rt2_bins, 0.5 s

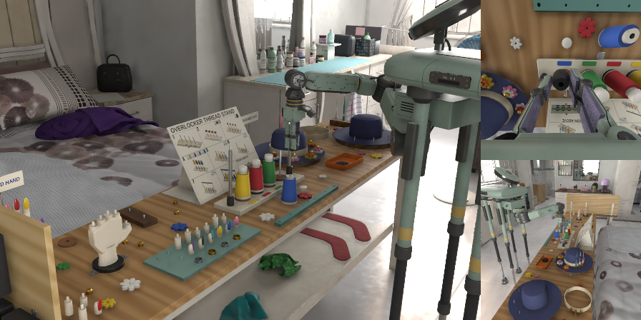R 669 106 175, 0 0 -100, -31 95 0, 32. Base. Camera -827 1459 786, 76 -56 -32, -59 -81 0

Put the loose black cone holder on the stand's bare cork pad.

0 158 145 127 128 128 128 195 128 128 128
